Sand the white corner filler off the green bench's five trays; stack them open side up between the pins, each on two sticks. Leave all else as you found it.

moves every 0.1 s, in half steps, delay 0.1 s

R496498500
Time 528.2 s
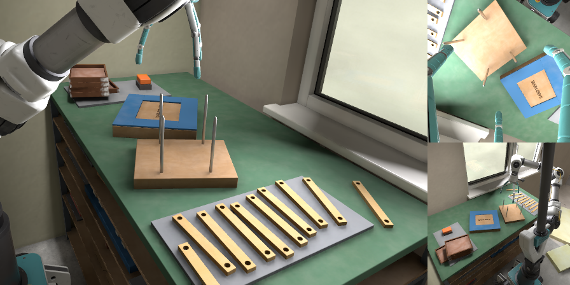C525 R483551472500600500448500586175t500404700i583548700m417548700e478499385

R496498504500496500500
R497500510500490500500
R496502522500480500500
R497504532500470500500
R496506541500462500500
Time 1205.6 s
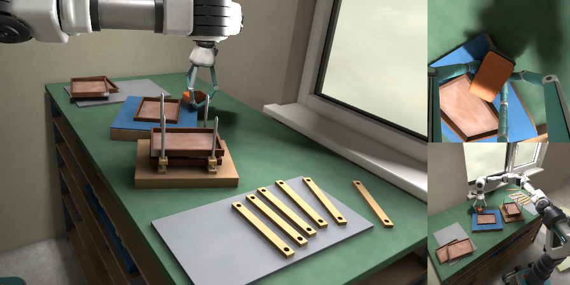C525 R493603540491599504555509417036t500458699i505515694m495515694e496518450

R509496555
R474498541
R464496475
R482494429
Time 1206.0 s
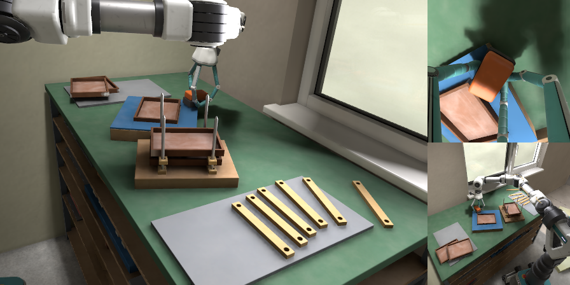C525 R493603547490599504555509417036t500458699i505515695m495515694e495522454

R519496460
R534496519
R511496555
R473498539
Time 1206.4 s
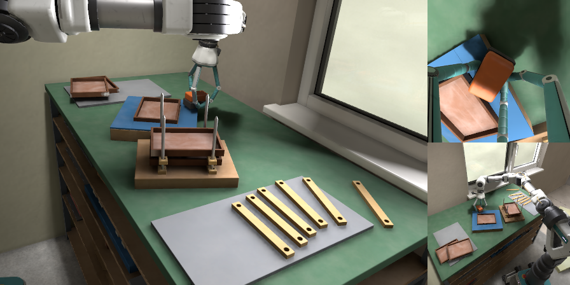C525 R496602543491599505555509417036t500458699i505515694m495515694e496517449

R464496475
R482496429e511452445
R519496460e505478471
R534494521
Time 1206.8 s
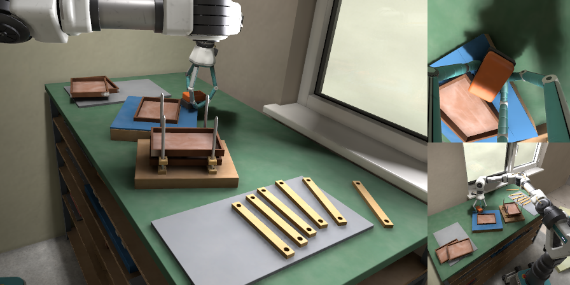C525 R493603541491600504555508417036t500458699i505515694m495515694e496518450

R511494553
R473498539
R464496475
R482496429
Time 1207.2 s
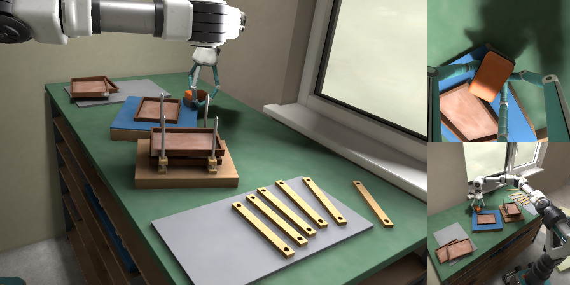C525 R494603547490599504555509417036t500458699i505515694m495515694e495522454

R519496460
R534496519
R509494555
R473498539
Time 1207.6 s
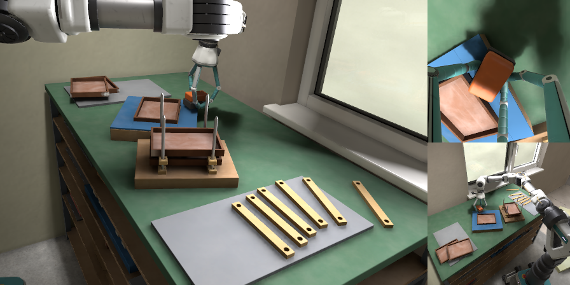C525 R496602543491599505555509417036t500458699i505515694m495515694e496517449

R464496475
R481496427
R519496460
R534494521
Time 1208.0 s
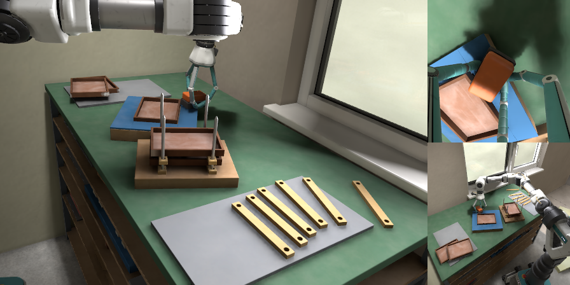C525 R493603541491600504555509417036t500458699i505515694m495515694e496518450

R511496555
R473498539
R464496475
R482494429e511452445
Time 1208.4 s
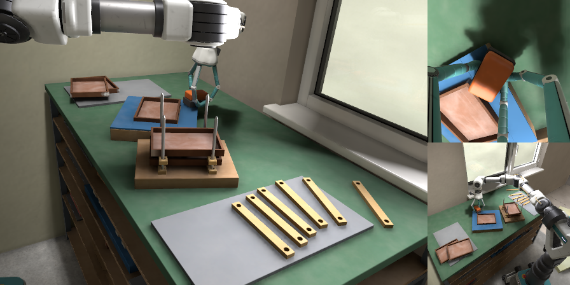C525 R494603547490599504555509417036t500458699i505515694m495515694e495522454

R519496460
R534494519
R511496553
R473498539
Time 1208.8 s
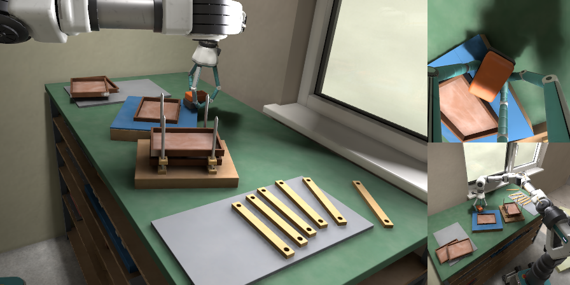C525 R496602543491599505555509417036t500458699i505515694m495515694e496518449

R464498475
R482494429
R519494460
R534494519
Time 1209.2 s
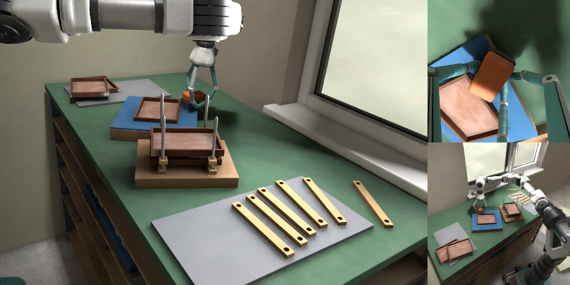C525 R493603541491599504555509417036t500458699i505515694m495515694e496518450

R509496555
R473500539
R464498475
R482494429
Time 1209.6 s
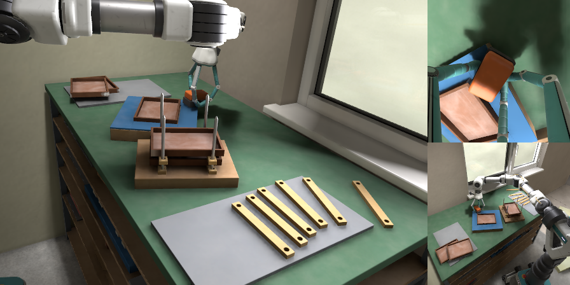C525 R493603547490599504555509417036t500458699i505515694m495515694e495522454

R519494460
R534494519
R511496553
R473500539
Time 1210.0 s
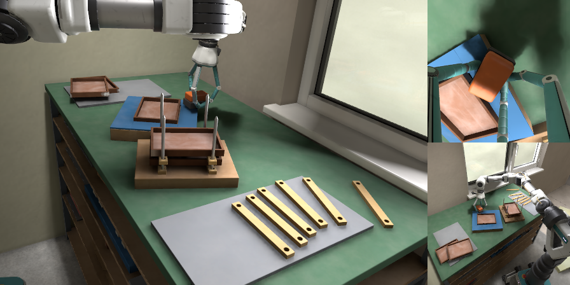C525 R496602543491599505555509417036t500458699i505515694m495515694e496517449

R464498475
R485496425502502498500
R532494437498512502500
R568494478496522504500
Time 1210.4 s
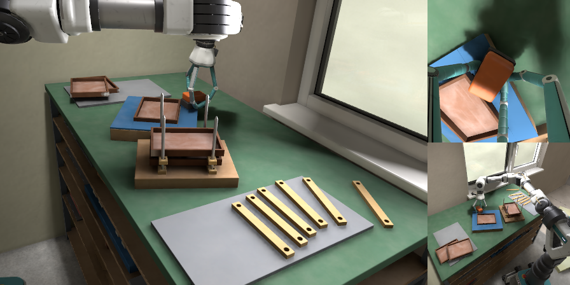C525 R493603540491600504554509417036t500458699i505515694m495515694e496518450

R567494510496522504500
hold
R514496503
hold
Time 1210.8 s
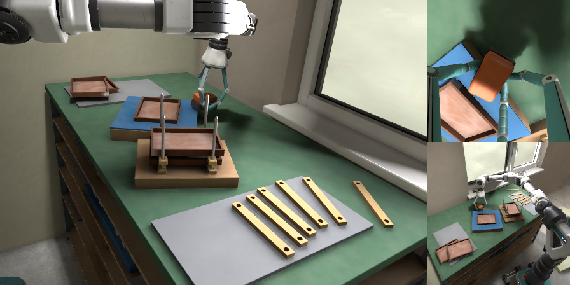C525 R502603540489599503545508411036t500458699i505515694m495515694e496517449

hold
hold
R480496520502488500500
R461496538504478498500
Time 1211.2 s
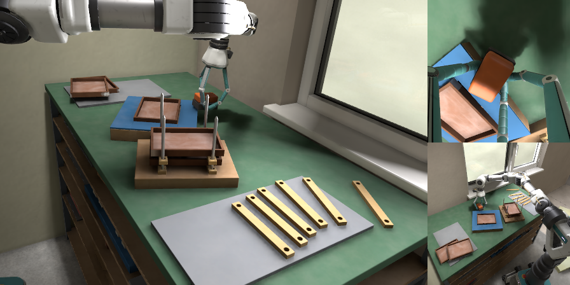C525 R502603540489599504545508411036t500458699i505515694m495515694e496517449

R438496544504478498500
R428496525
R445496471
R477498428500498500500e511450445
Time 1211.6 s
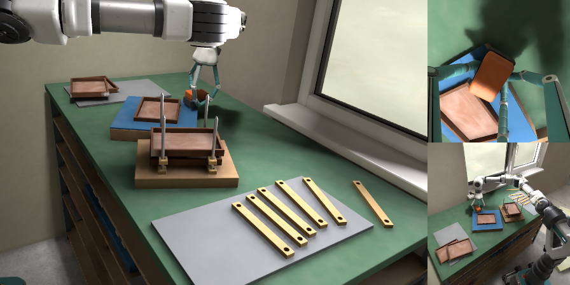C525 R493603546490599504554509417036t500458699i505515694m495515694e495522454

R516498458
R534494519
R511496553
R474498541
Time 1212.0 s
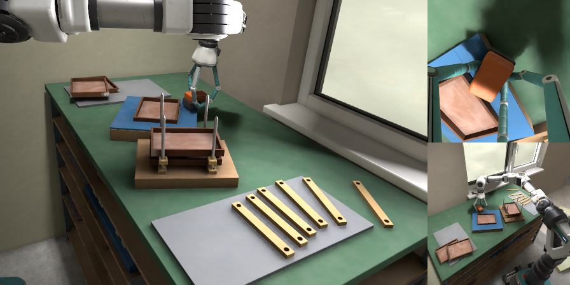C525 R495602543490599504555509417036t500458699i505515694m496515694e496517449

R464498475
R482494429
R518496458
R534494519
